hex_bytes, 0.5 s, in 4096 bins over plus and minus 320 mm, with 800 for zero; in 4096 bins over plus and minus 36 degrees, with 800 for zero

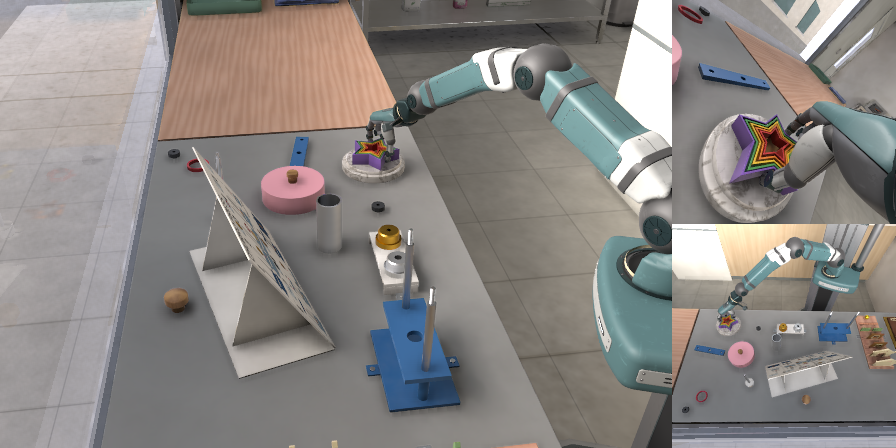R 102 820 1514, -10 99 11, -50 -15 85, 43, tips 15 6 124, 15 86 125, 6 44 67. Base. Camera 873, 0 57 82, 100 1 0

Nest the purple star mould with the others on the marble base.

8008008008008008008AD7FD7E07FF7FD8227FF800800800800800800
